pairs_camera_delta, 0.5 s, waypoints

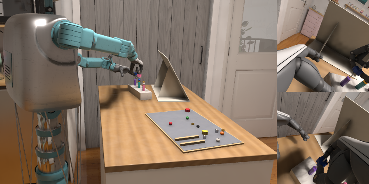R -18 -113 1702, -13 91 39, 77 -16 62, 11, tips 17 28 107, 17 64 108, 6 44 67. L -62 -115 1792, 47 58 -66, -82 2 -57, 96, tips 15 12 123, 21 -106 124, 4 -106 125. Base. Camera 463, 2 -96 -27

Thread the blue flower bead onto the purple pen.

R: position x=-2 y=+31 z=+8 rotation rx=+0.0 ry=+0.0 rz=+0.0 grip=-3 thumb thumb_x=+0 thumb_y=+1 thumb_z=-1 index index_x=+1 index_y=-4 index_z=-2 middle middle_x=+0 middle_y=+0 middle_z=+0 | L: position x=+0 y=+0 z=+0 thumb thumb_x=+0 thumb_y=+0 thumb_z=+0 | base forward=+0 left=+0 turn_left=+0.0
